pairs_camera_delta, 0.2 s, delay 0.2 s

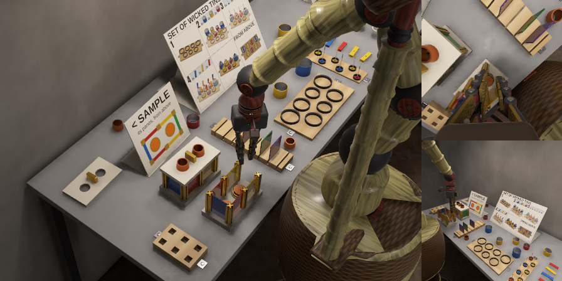R 100 39 1669, -2 68 73, 99 -10 12, 16. Base. Camera 1398, 2 -68 -74

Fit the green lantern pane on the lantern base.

position x=+27 y=-32 z=+36 rotation rx=+0.1 ry=+12.6 rz=+13.5 | base forward=+0 left=+0 turn_left=+0.0
